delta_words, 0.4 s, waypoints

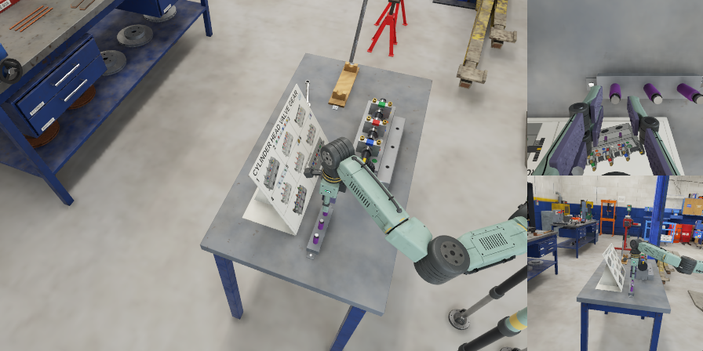R 178 1016 653, 0 100 0, -38 0 -93, 30. Base. Camera 1107, -2 80 60, 100 3 0

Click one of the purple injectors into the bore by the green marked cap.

R down 30 tipaway 0 close 22
